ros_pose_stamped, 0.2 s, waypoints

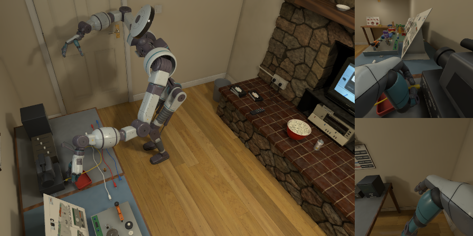R 600 -409 1108, 14 56 -82, 96 -27 -1, 119, tips 21 -14 152, 30 130 154, 6 130 154. L 865 601 815, 54 5 -84, 9 -100 0, 0, tips 25 -41 133, 28 -68 136, 9 -55 81. Base. Camera 754 1659 2218, -37 -63 -68, -89 45 7
right_pose: {position: {x: 0.6002, y: -0.4095, z: 1.1076}, orientation: {x: -0.760, y: -0.576, z: -0.237, w: 0.188}}
right_gripper: {position: 0.1190}
right_thumb: {thumb_x: 0.0214, thumb_y: -0.0136, thumb_z: 0.1519}
right_index: {index_x: 0.0299, index_y: 0.1297, index_z: 0.1536}
right_middle: {middle_x: 0.0058, middle_y: 0.1303, middle_z: 0.1545}
left_pose: {position: {x: 0.8646, y: 0.6011, z: 0.8151}, orientation: {x: -0.958, y: -0.044, z: -0.283, w: 0.015}}
left_gripper: {position: 0.0000}
left_thumb: {thumb_x: 0.0249, thumb_y: -0.0413, thumb_z: 0.1334}
left_index: {index_x: 0.0277, index_y: -0.0678, index_z: 0.1357}
left_middle: {middle_x: 0.0090, middle_y: -0.0549, middle_z: 0.0814}
base: {forward: 0.0000, left: 0.0000, turn_left: 0.000}

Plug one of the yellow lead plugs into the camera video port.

right_pose: {position: {x: 0.6000, y: -0.4094, z: 1.1077}, orientation: {x: -0.760, y: -0.576, z: -0.238, w: 0.188}}
right_thumb: {thumb_x: 0.0212, thumb_y: -0.0135, thumb_z: 0.1519}
right_index: {index_x: 0.0300, index_y: 0.1295, index_z: 0.1536}
right_middle: {middle_x: 0.0057, middle_y: 0.1302, middle_z: 0.1545}
left_pose: {position: {x: 0.8666, y: 0.6009, z: 0.8151}, orientation: {x: -0.958, y: -0.044, z: -0.284, w: 0.015}}
left_gripper: {position: 0.0005}
left_thumb: {thumb_x: 0.0259, thumb_y: -0.0448, thumb_z: 0.1321}
left_index: {index_x: 0.0284, index_y: -0.0638, index_z: 0.1336}
left_middle: {middle_x: 0.0090, middle_y: -0.0549, middle_z: 0.0816}
base: {forward: 0.0000, left: -0.0001, turn_left: 0.000}
